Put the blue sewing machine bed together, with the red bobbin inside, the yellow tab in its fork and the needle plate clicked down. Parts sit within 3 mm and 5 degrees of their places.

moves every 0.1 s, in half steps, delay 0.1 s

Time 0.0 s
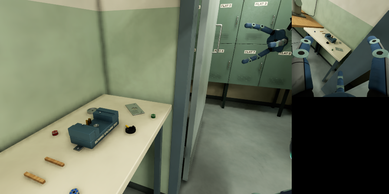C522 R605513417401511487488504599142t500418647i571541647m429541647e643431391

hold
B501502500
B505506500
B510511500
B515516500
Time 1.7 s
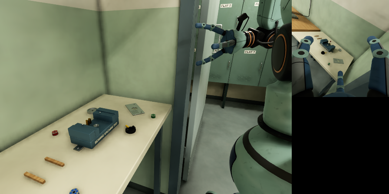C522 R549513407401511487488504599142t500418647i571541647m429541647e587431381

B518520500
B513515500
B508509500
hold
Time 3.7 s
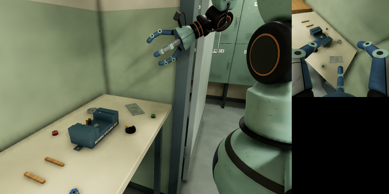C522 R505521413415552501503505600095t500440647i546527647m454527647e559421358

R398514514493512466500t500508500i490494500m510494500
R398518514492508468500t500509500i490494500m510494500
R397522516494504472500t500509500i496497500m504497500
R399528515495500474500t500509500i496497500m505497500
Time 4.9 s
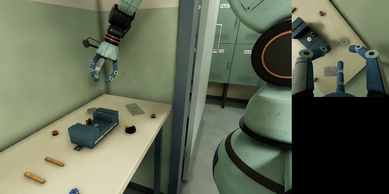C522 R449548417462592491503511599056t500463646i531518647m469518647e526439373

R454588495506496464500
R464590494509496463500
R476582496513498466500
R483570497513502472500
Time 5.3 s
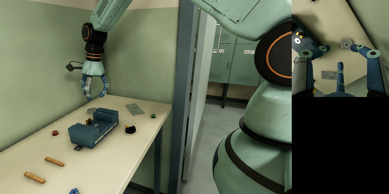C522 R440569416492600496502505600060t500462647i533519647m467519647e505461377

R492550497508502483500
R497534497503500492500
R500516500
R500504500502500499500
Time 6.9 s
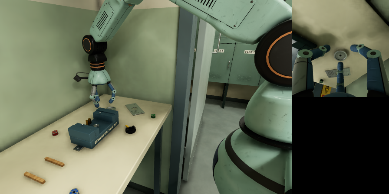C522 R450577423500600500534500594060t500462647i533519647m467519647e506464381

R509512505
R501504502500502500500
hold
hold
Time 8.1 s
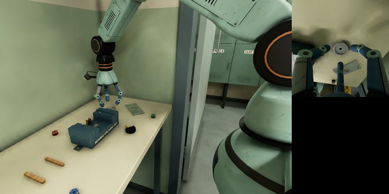C522 R457577424500600500565500576060t500462647i533519647m467519647e509461382

R504510500502506499500
hold
hold
R500514500
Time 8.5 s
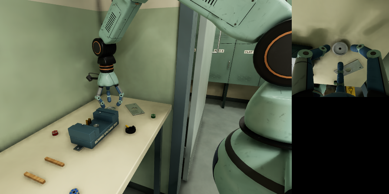C522 R457578424500600500567500574060t500462647i533519647m467519647e509461382

R500524500
R500526500
R500518500
R502512499
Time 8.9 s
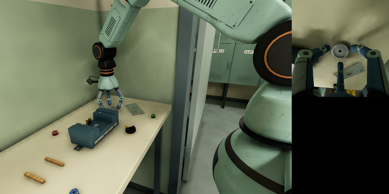C522 R457583424500600500567500575060t500462647i533519647m467519647e508463383

hold
R500500500
Rt500505500i496497500m504497500
hold
Rt500505500i496497500m504497500
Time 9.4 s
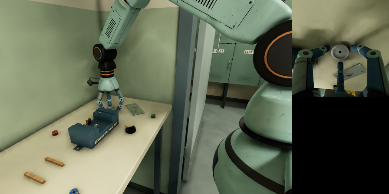C522 R458583424500600500567500575059t500463647i532519647m468519647e508464383

Rt500505500i495498500m504498500
Rt500505500i495498500m504498500
Rt500505500i495498500m504498500
Rt500505500i496497500m504498500
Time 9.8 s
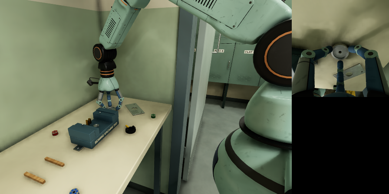C522 R457583424500600500567500575045t500470647i526515647m473515647e508464383

Rt500499500i500499500m504498500
Rt500499500i501500500m502499500
Rt500505498i494497498m505497498
Rt500508498i491495497m507496497
R500498500t500507498
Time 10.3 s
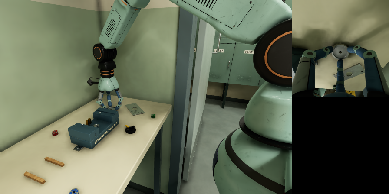C522 R458583424500600500567500575039t500472646i524514646m476514646e508464383

R500496500t500505499i493496498m506497498
R500490500i493496497m507496497
R500482500t500505499i491495497m508496497
R500478500t500506498i490495496m510495496
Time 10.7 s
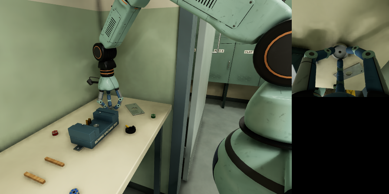C522 R458582424500600500567500575035t500476646i522512646m477512646e508463382

R500478500t500507497i489494496m511495496
R498486501t500508497i488494495m512494495
hold
hold
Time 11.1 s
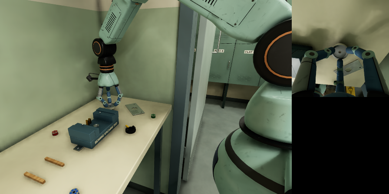C522 R457578424500600500567500575034t500476646i522512646m477512646e509461382

hold
R500486496
R499472489
R497460470500504500500
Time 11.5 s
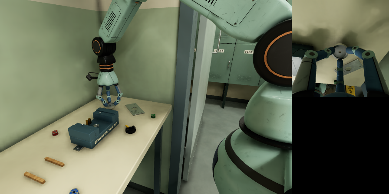C522 R457575423500600500567500575034t500476646i522512646m477512646e510459381

R495456452500506500500
R495456432500508500500
R494460415498510501500
R493468408497510499500
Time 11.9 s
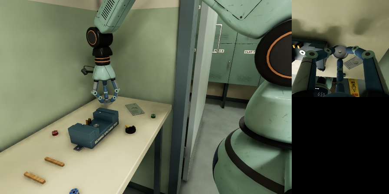C522 R456567412500600501570500571034t500476646i522512646m477512646e511452374

R493476404499510498500
R493486402500510500500
R492496405500510500500
R495510421500508500500
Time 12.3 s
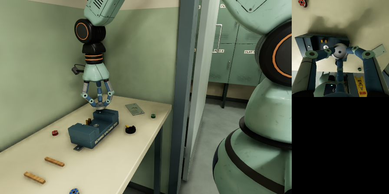C522 R455563388500600501576499565034t500476646i522512646m477512646e513443362

R494520439498508501500
R498526461
R499524483
R500514496
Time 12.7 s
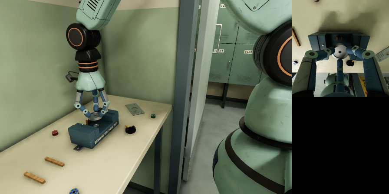C522 R454568379500600500578500562034t500476646i522512646m477512646e511444359

hold
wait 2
R500502500
R500506500
R500510500
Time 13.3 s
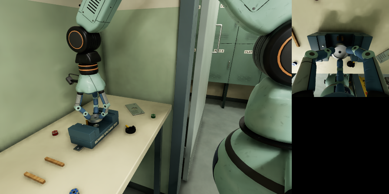C522 R454569379500600500578500562034t500476646i522512646m477512646e510444359

R500512500
R500512500
R500510500
R500510500
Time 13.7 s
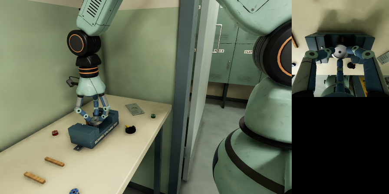C522 R454572379500600500578500562034t500476646i522512646m477512646e509446359

R500510500
R500512500
R500512500
R500508500
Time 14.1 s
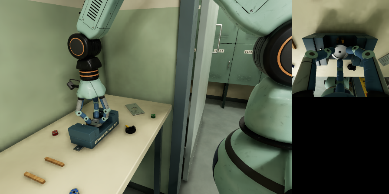C522 R454574379500600500578500562034t500476646i522512646m477512646e508447360

R500506500
hold
hold
R500500500
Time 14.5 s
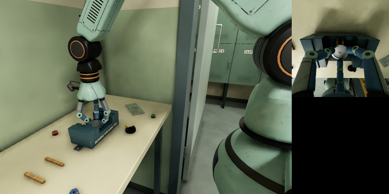C522 R454575379500600500578500562034t500476646i522512646m477512646e507448360

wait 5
Rt500507497i489494495m511495495
Rt500502499i495497498m506498498
Rt500496500i501501500m499502500
Rt500494501i504503501m497503501
Rt500494501m496503501
Ri505503501m497502501
R500494500t500499500i504503500
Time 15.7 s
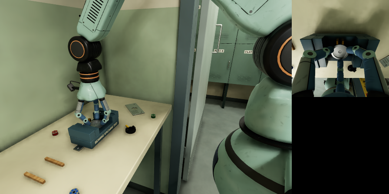C522 R454575379500600500578500562042t500470647i524513646m475514647e507447360

R503482501i504504500
R507466501500504500500i502502500
R515452500500510500500i499500500
R533454500500518500500t500496500i502501500m496502500
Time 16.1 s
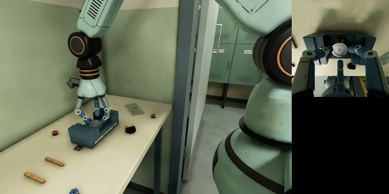C522 R455570379500600500580500560045t500470647i527516647m474515647e512443359

R553466500499526498500
R566486500499534498500m497502500
R577506500500540500500
R580526501500540500500
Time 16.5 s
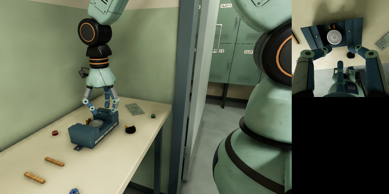C522 R467564379500600500591500542052t500466647i529517647m471517647e521436358

R577538500499538498500
R566546500501534497500
R553546500502526499500
R535540499500518500500
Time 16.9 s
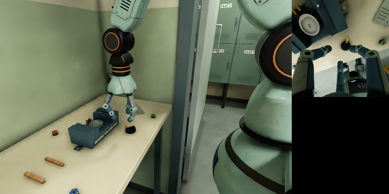C522 R483573379500600500599500516052t500466647i529517647m471517647e522436360

R520530500500510500500
R511520499499504498500
hold
R500502500
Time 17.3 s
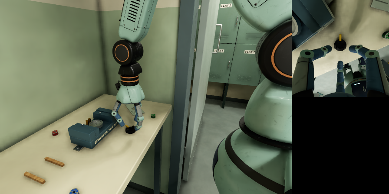C522 R487579379500600500600500509052t500466647i529517647m471517647e520438362

hold
hold
R501512497
R502524495
R503526497
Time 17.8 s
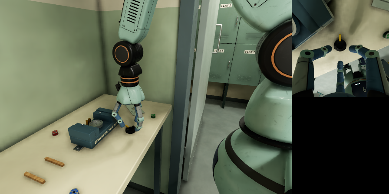C522 R487580379501600500600499509052t500466647i529517647m471517647e518440363

R502520499
R502512499
hold
hold
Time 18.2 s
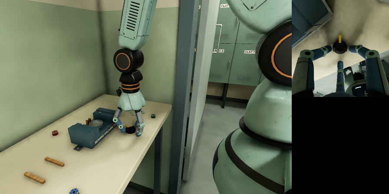C522 R487584378501600500600499509052t500466647i529517647m471517647e516442364

Rt500506500i495497500m506497500
Rt500512500i490494500m511494500
Rt500512500i490494500m511494500
Rt500511500i490494500m510494500
Rt500501498i497496497m502499498
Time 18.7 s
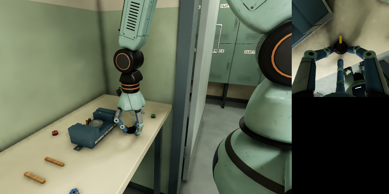C522 R487584378500600500600500509036t500474647i524516648m480512647e516441364

Rt500502497i496494496m501499497
Rm499500498
R500498500i498495498
R500494500
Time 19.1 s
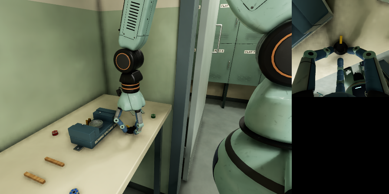C522 R487584378501600500600499509034t500473646i522515646m482510645e516442364

R500488500
R500484500
R500480500
R500480500
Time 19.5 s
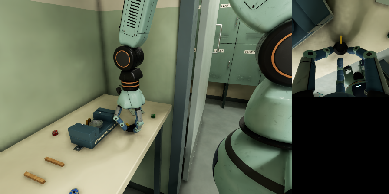C522 R487581378500600500600500509034t500473646i523515646m482510645e519439363

R500486500
R500496500
hold
Ri498494499
